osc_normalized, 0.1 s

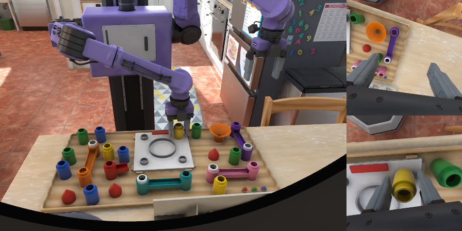R 378 145 783, -1 0 -100, 0 100 0, 50. L 416 415 1011, 0 0 -100, 0 100 0, 94. Base. Camera 1100 -37 1349, -81 18 -55, 20 98 2

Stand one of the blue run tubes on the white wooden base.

[-0.001, 0.000, 0.080, 0.000, 0.000, 0.000, -0.06, 0.005, -0.083, -0.019, -0.001, 0.001, 0.014, -1.00, 0.000, 0.000, 0.000]
